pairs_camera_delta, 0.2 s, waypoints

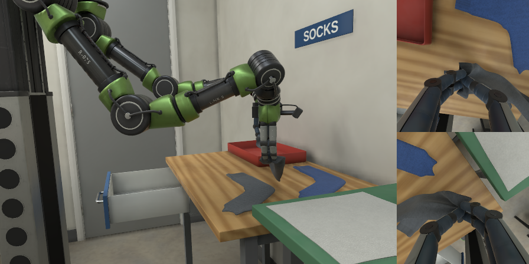R 197 61 795, 5 99 13, -34 14 -93, 0, tips 0 -6 145, 12 4 147, -12 4 148. L 249 18 1101, 5 99 13, 34 11 -93, 0, tips 0 7 145, 12 -3 146, -12 -5 147. Base. Camera 1131, -5 -99 -13

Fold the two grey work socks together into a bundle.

R: position x=+0 y=+3 z=+0 grip=+1 thumb thumb_x=+0 thumb_y=+27 thumb_z=-17 index index_x=+0 index_y=-21 index_z=-12 middle middle_x=+0 middle_y=-24 middle_z=-13 | L: position x=+1 y=+3 z=+1 grip=+1 thumb thumb_x=+0 thumb_y=-25 thumb_z=-15 index index_x=+0 index_y=+20 index_z=-11 middle middle_x=+0 middle_y=+22 middle_z=-12 | base forward=+0 left=+0 turn_left=+0.0
